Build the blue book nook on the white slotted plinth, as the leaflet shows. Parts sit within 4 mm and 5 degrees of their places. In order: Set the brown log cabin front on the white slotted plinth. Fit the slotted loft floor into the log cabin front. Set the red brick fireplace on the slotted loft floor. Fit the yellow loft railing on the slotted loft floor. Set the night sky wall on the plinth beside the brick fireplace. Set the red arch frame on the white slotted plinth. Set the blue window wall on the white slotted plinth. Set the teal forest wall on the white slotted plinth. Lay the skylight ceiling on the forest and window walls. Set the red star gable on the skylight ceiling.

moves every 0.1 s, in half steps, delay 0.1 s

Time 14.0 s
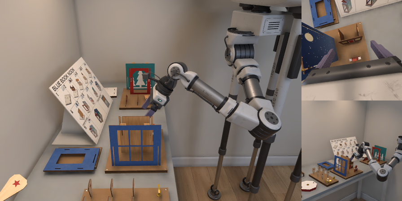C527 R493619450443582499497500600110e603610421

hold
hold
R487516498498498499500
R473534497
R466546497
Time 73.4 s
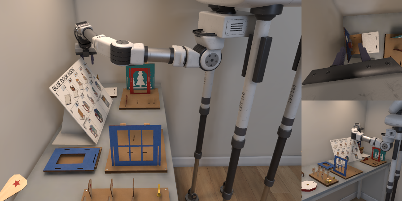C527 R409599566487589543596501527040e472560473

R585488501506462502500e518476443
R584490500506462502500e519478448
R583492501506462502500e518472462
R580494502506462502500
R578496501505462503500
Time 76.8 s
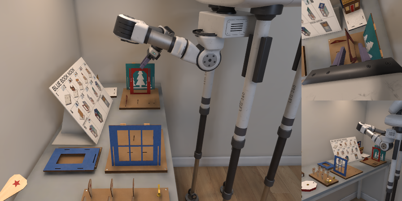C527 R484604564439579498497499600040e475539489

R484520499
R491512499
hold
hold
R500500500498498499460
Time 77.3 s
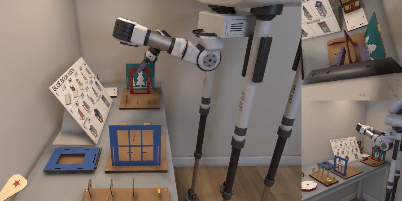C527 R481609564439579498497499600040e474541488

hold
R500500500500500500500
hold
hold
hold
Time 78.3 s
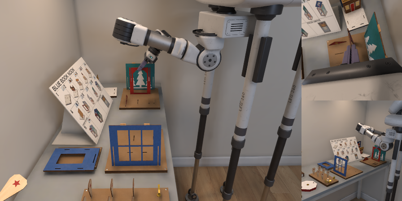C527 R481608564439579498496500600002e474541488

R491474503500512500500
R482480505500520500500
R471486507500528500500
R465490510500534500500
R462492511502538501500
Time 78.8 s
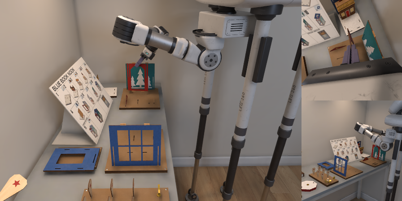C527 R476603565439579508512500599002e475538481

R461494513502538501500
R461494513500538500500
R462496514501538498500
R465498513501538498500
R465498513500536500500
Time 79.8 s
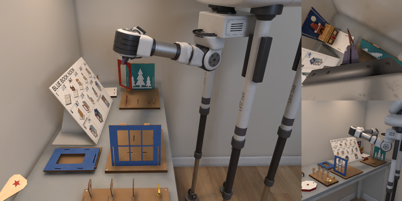C527 R457601572458579545573500569002e479546456

R467500510500538500500
R467502510500536500500
R466502509500536500500
R464504508500538500500
R465504506502538501500
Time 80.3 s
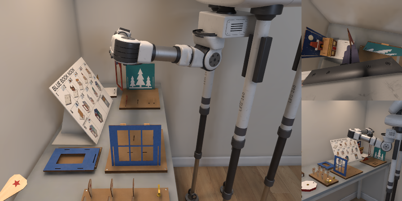C527 R448601574475579556591500541002e479552452

R471506505502532501500
R475508502500528500500
R483508501500522500500
R490508501499516502500
R497506501499510502500
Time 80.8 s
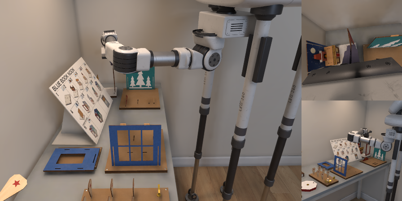C527 R441603575490578561599500517002e478562454

R500502500500504500500
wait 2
R500500500
hold
R500502500
R500506500
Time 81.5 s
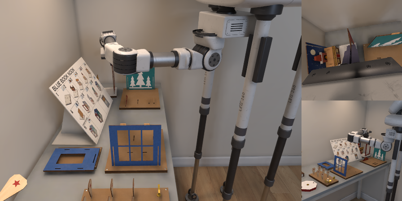C527 R441603575492578561599500514002e477563454

R498508499499500502500
R498510499
R500508500
hold
hold
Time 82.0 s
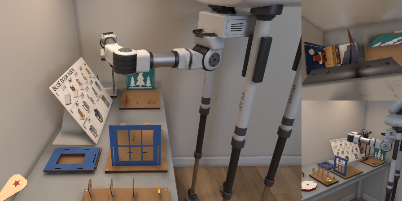C527 R441605575491579561599501514002e477564454

hold
R500502500
R500504500
R502506501
R502506501
R500506500
R500504500
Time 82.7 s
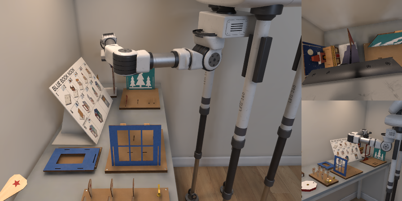C527 R441606575491579561599501514002e477564454

R500504500
hold
hold
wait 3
R500502500
R500504500
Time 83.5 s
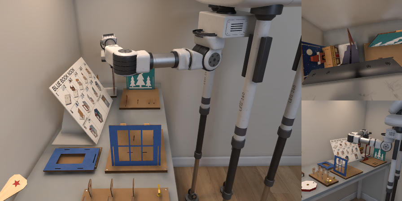C527 R441607575491579561599501514002e477564454

R500506500
R500508500
hold
hold
hold
R500502500500500500538
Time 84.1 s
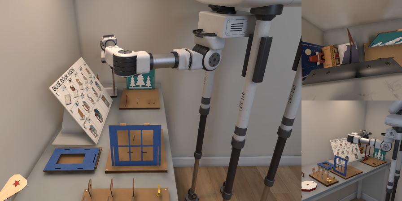C527 R441608575491579561599501514002e477565454

hold
hold
hold
hold
hold
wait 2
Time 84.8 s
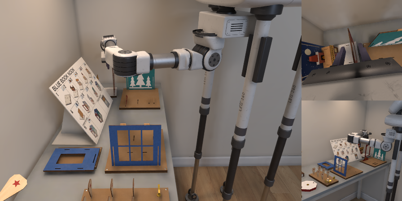C527 R441609575491579561599501514040e477565454

R501490496
R502472489
R504460476500498500500
R506460466498492499500
R510468444498486499500
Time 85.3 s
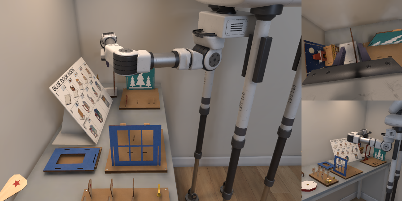C527 R441604573490579561599501514040e478563452

R515478422498480499500
R521488402498476499500
R524494394497474498500
R526496390496474499500
R528498392497474498500
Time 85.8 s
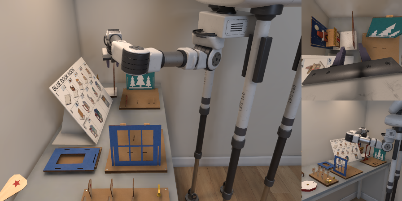C527 R446599551480580557595500532040e490556434

R528500392497474498500
R526500390497474498500
R529500390495474497500
R531500391495472497500
R531498391497472498500
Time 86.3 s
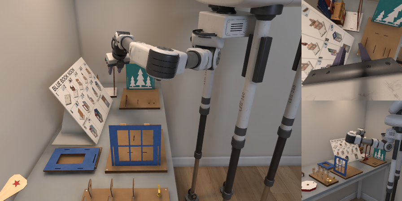C527 R453599522469582548584501554040e514552414

R531498391498472496500
R531500391498472496500
R531500391498472496500
R532500392498472496500
R535498391498472496500
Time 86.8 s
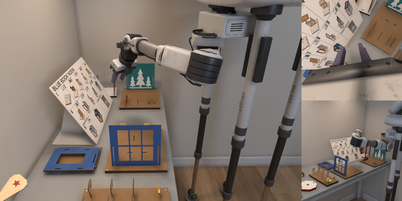C527 R461598493460584537567500574040e543552402

R535498391495472497500
R535498391496472495500
R535498391498472496500
R535500391498472496500
R537500393498472496500
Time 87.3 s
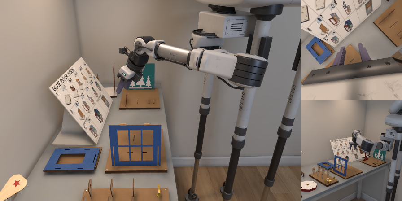C527 R470598464454586524546500589040e573554401

R538500394498472496500
R539498392498474496500
R539500392498474496500
R541502393499474497500
R543502394501474496500
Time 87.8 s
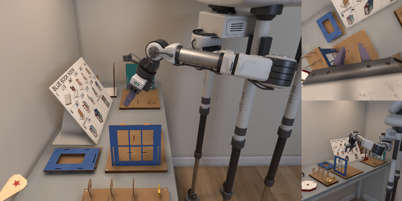C527 R481597435453587511523500597040e596556407

R540502399499474494500
R535504410498476496500
R528506428499480497500
R522506448499484497500
R512506470498488499500
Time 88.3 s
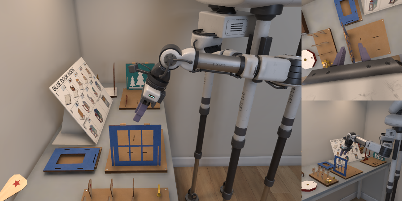C527 R490598411454589501501500600040e607557413

R504504486
hold
hold
hold
R488516504
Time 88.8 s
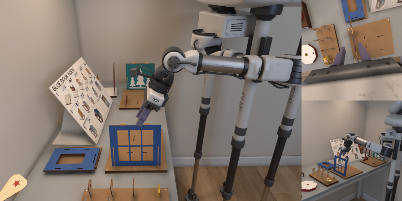C527 R492599407454589498496500600040e609557414

R480534506501500498500
R478540505
R480536501
R484530499
R488524500
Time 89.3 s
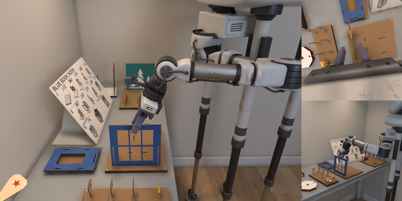C527 R487607407455589498496500600040e605559411

R493514500
hold
hold
R502498501502500501460
hold
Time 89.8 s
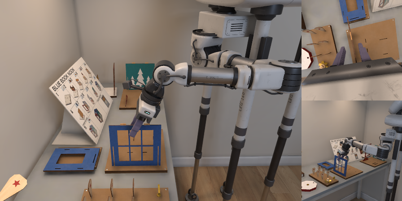C527 R486610407455589498496500600040e603561410

R500500500
hold
hold
hold
hold
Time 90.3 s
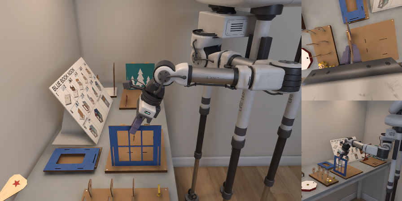C527 R486610407455589499496499600003e603561410

hold
R502498501500502500500
R500484500
R501466503
R498446513
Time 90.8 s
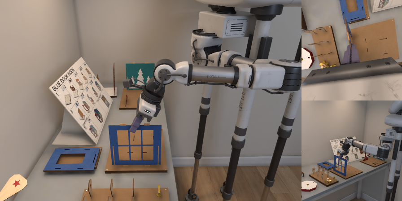C527 R486608407455589498496500600002e603560410

R495434526500498500500
R491432551
R487434575500498500500
R486442591
R486450598
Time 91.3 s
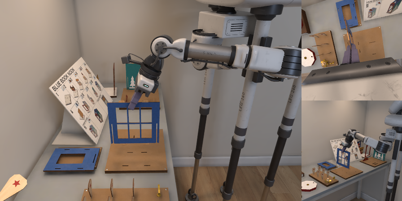C527 R484591420455589498495500600002e601550411

R487456601502498501500
R485458603
R485460603500498500500
R484460604e429468487
R482462605e408490476
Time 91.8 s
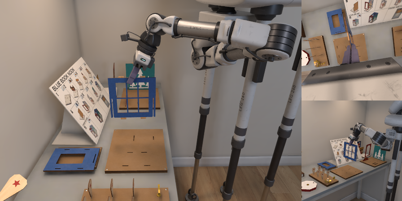C527 R481580447455589497493500600002e591536411

R481464602e394492479
R480466604500498500500e380484486
R477466605e362492491
R475466603500498500500e346500502
R474466602e339502517
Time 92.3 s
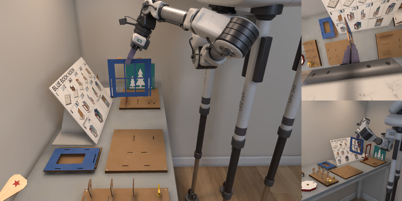C527 R476570475455589496492500600002e561532407

R471468603502498501500e343496536
R468470603e354486555
R465470604500498500500e371474569
R464472603e381474580
R459474602e392478585
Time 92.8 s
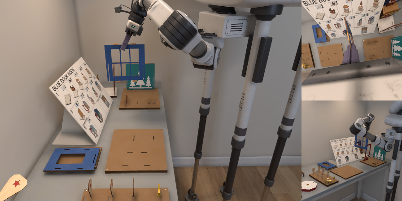C527 R468562502455589496490500600002e522529418

R456476600499498502500e398488591
R452478600e407494595
R445482598e427486593
R440486595502500501500e443484592
R437490590502498501500e437508593
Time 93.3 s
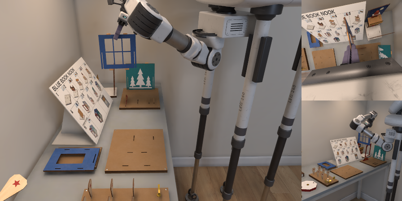C527 R455556529456589495489500599002e497525442

R430498586e440520592
R423506581e454512589
R416512574e465508582
R414518563501500503500e471514574
R418528549501498503500
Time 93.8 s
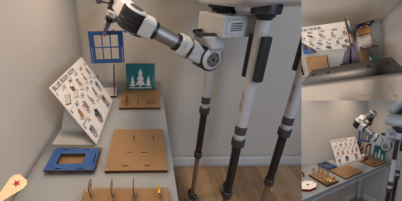C527 R436557550456590495488500599002e483527466

R428536534
R446536520
R464532508
R482520502
R494508498
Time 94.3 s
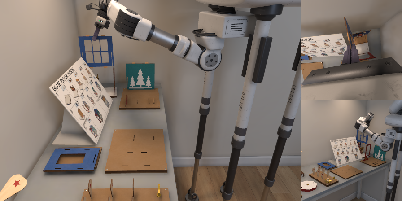C527 R421565557455589494487500599002e478532478

hold
R499500497
hold
hold
hold
hold
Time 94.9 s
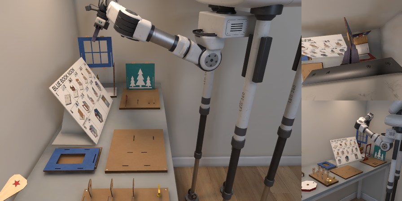C527 R421565557455589495487499599002e478532477

hold
R500502500
R501506498
R501508498
R500508500
R500508500
R500508500
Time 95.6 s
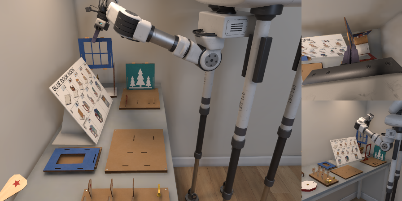C527 R421567557455589495487499599002e478533477

R500508500
R500510500
hold
hold
hold
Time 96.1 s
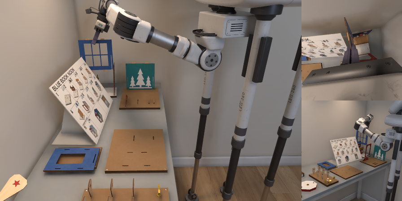C527 R421569557455589495487499599002e478534476

hold
R504522501
R509544501501500503500
R509554501
R507550500
R503544499
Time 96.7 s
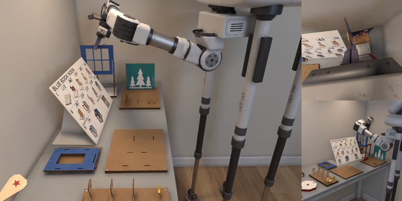C527 R422577557454588495487499599002e477536475

R500536500
R500528500
R500522500
R502518501
R502514501
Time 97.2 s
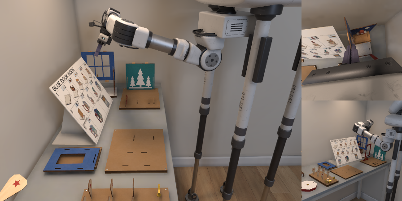C527 R422586557454588495487499599002e476540474

R500508500
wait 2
R500500500
R498502499
R498506499
R498508499
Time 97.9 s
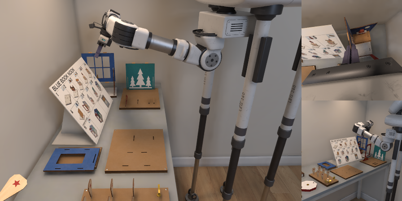C527 R422587557454589495487499599002e475541474

R496506499
R493504500
R493502500
R497502501
R500504500
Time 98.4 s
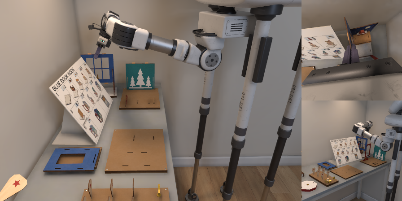C527 R421589557454589495487499599002e475542474

R500506500
R500504500
hold
hold
hold
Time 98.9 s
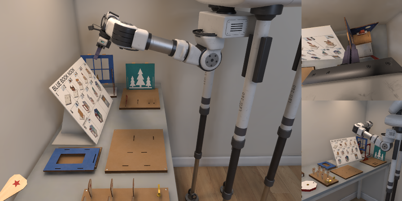C527 R421590557454589495487499599002e475543474

hold
hold
R502500501
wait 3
R500502500
R498506499501500498500
R498508499502500497500
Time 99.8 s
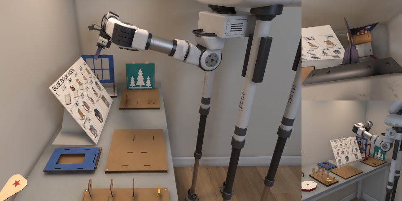C527 R421590557454589495487499599002e475543474

R497512498
R498522499499500497500
R500534500
R500542500500500500500
R500548500
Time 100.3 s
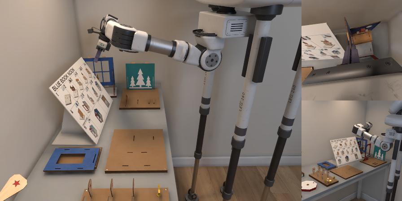C527 R421595557456590495487499599002e474545474

R500546500
R502542501
R502530501
R500520500
R500514500
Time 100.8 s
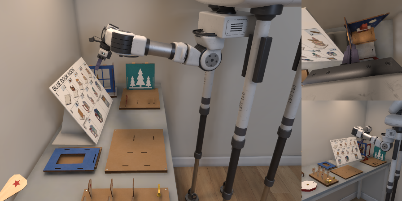C527 R421606557455589495486499599002e473550473

R500514500
R500512500
R500512500
hold
hold
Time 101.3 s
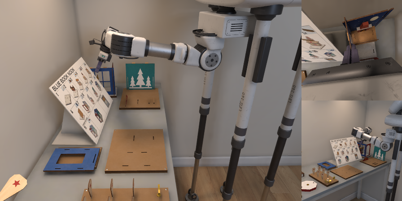C527 R421609557455589495486499599002e473552473

hold
R500500500500500500538
hold
hold
hold
hold
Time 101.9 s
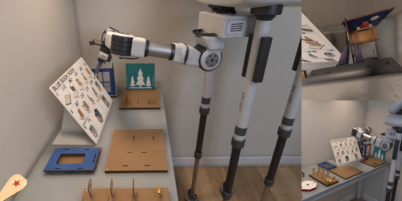C527 R421610557455589495486499599024e473552473

hold
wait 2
R504490501
R509474501
R518462502
R527462506
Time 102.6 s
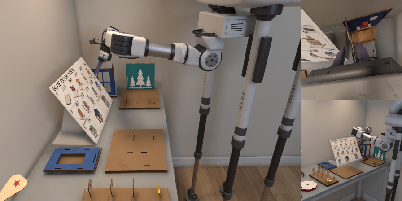C527 R421607557455589495486499599040e473551473

R544468512499500504500
R568476520498502506500
R585482527499504509500
R595486531498504511500
R598488533498504511500
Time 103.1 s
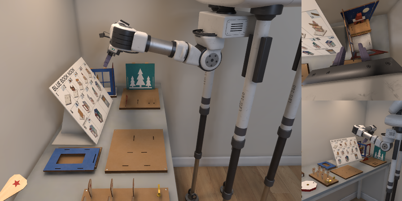C527 R436600561452587495488499599040e474545474

R599488536498504511500e498484539
R599490536498504511500
R597494537498504511500
R596496539498504511500
R596500539498504511500
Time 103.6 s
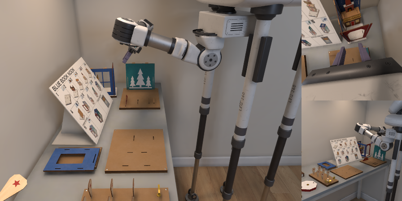C527 R462597570442582496492499600040e474540485

R590504537498504511500
R581508536499504509500
R566514531500504507500
R547518523500502507500
R528514516499502504500
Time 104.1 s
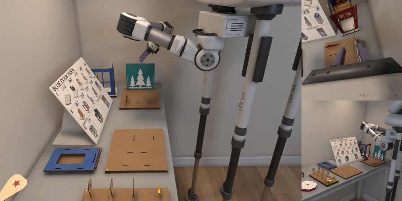C527 R484598580435576497496499600040e476538505

R512508508
hold
hold
hold
R486514500
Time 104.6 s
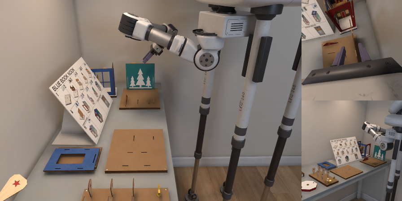C527 R488600582434575498496500600040e477538510

R474528500
R468534498
R472530499
R477526499
R481520500
